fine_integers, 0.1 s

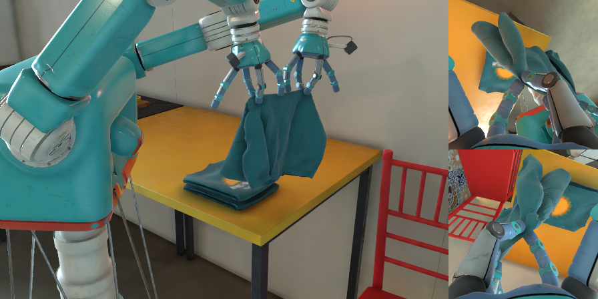R 429 -13 295, 19 3 -98, -34 94 -4, 2, tips 0 -6 123, 97 0 107, 0 9 122, -56 0 124. L 549 66 294, -14 -21 -97, 46 -88 12, 1, tips 0 7 123, 94 0 109, 0 -7 121, -48 0 123. Base. Camera 341 -957 534, 2 93 -36, 100 -2 -1
42882,-1298,29521,-5118,29050,-64,163,0,-612,12281,9692,0,10746,0,891,12154,-5594,0,12408,54913,6588,29351,28768,6833,-2810,50,0,661,12336,9442,0,10907,0,-730,12107,-4836,0,12291,0,0,0

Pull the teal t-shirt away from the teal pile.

42738,-1384,29601,-5116,29041,-57,0,0,-342,12140,9654,0,10797,0,452,11928,-5617,0,12417,54876,6494,29426,28773,6827,-2799,7,0,334,12169,9635,0,10724,0,-293,11875,-4844,0,12288,-658,319,-516
